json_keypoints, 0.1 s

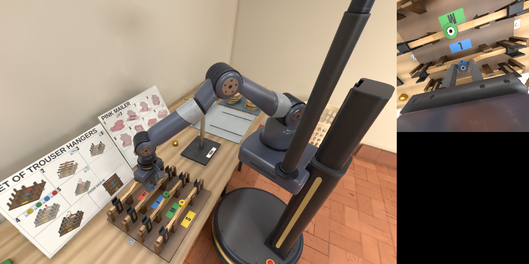R 307 551 106, -1 1 -100, -27 96 1, 32. Base. Camera -172 795 776, 55 -58 -60, -71 -70 4
{"arm": {"points": [307.7, 550.3, 225.7, 313.7, 526.1, 105.5, 299.9, 576.2, 105.9]}, "base": [0.0, 0.0, 0.000]}

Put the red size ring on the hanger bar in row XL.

{"arm": {"points": [307.7, 550.3, 232.8, 314.5, 523.2, 112.5, 299.1, 579.1, 113.1]}}
